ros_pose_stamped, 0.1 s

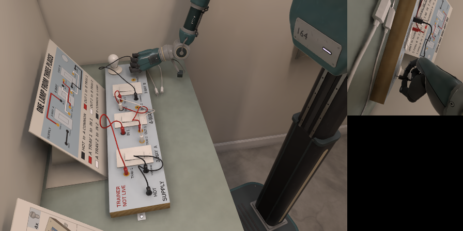R 377 -580 66, 50 -77 -40, 85 52 7, 0, tips 18 35 106, 21 56 109, 6 45 63, -10 43 56, -22 42 51. Base. Camera 609 394 787, -28 -63 -72, -92 39 1
pose: {position: {x: 0.3773, y: -0.5798, z: 0.0664}, orientation: {x: 0.427, y: 0.719, z: -0.244, w: 0.492}}
gripper: {position: 0.0002}
thumb: {thumb_x: 0.0181, thumb_y: 0.0351, thumb_z: 0.1058}
index: {index_x: 0.0208, index_y: 0.0559, index_z: 0.1088}
middle: {middle_x: 0.0064, middle_y: 0.0448, middle_z: 0.0628}
ring: {ring_x: -0.0101, ring_y: 0.0429, ring_z: 0.0560}
little: {little_x: -0.0217, little_y: 0.0421, little_z: 0.0508}
base: {forward: 0.0000, left: 0.0000, turn_left: 0.000}

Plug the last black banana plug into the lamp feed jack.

pose: {position: {x: 0.3768, y: -0.5795, z: 0.0655}, orientation: {x: 0.426, y: 0.720, z: -0.244, w: 0.491}}
gripper: {position: 0.0004}
thumb: {thumb_x: 0.0190, thumb_y: 0.0435, thumb_z: 0.1019}
index: {index_x: 0.0210, index_y: 0.0463, index_z: 0.1027}
middle: {middle_x: 0.0064, middle_y: 0.0448, middle_z: 0.0627}
ring: {ring_x: -0.0102, ring_y: 0.0430, ring_z: 0.0559}
little: {little_x: -0.0213, little_y: 0.0421, little_z: 0.0507}
